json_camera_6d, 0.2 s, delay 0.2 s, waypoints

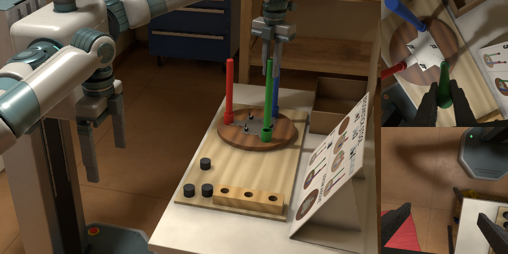R -184 70 1120, 2 87 50, 30 -48 82, 128. L 255 -175 1617, 2 87 50, 79 30 -54, 23. Base. Camera 944, -2 -87 -50
{"right": {"position": [-0.184, 0.070, 1.120], "rotation": [-0.954, -0.130, 0.269, 0.297, -0.485, 0.823], "gripper": 0.128}, "left": {"position": [0.255, -0.175, 1.617], "rotation": [0.617, -0.402, 0.677, 0.787, 0.296, -0.541], "gripper": 0.023}, "base": [0.000, 0.000, 0.000]}

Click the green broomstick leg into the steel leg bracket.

{"right": {"position": [-0.184, 0.071, 1.119], "rotation": [-0.954, -0.129, 0.269, 0.297, -0.484, 0.823], "gripper": 0.128}, "left": {"position": [0.256, -0.170, 1.619], "rotation": [0.618, -0.398, 0.678, 0.786, 0.295, -0.543], "gripper": 0.000}, "base": [0.000, 0.000, 0.000]}
